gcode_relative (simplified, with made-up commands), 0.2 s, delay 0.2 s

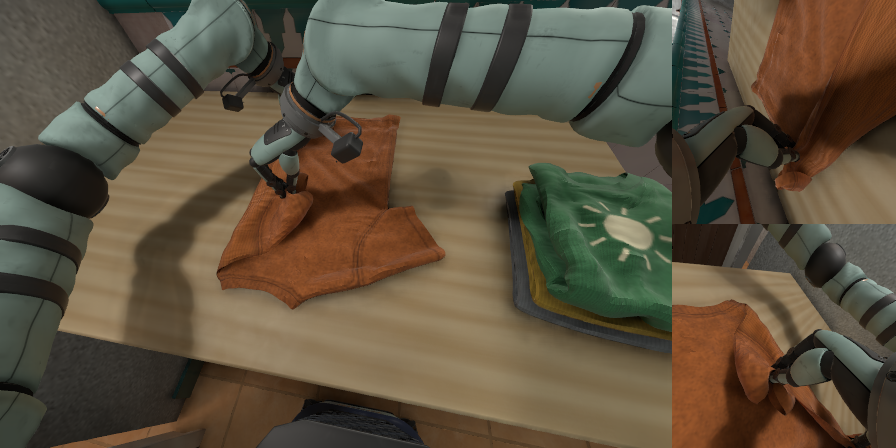R 520 151 851, 0 0 -100, -15 99 0, 0, tips 14 32 106, 19 44 106, 3 39 106. L 743 193 829, 40 28 -87, -21 95 21, 0, tips 13 -30 105, 18 -41 105, 3 -39 106. Base. Head 10 33. Camera 289 17 1126, 54 14 -83, 16 -99 -7

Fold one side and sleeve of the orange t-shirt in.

T1 G91 G1 X0.1 Y-4.3 Z-12.0 A0.2 B-0.1 C0.3 S0.0
T2 G91 G1 X-0.5 Y-4.1 Z-4.0 A1.4 B-0.2 C-0.4 S0.1
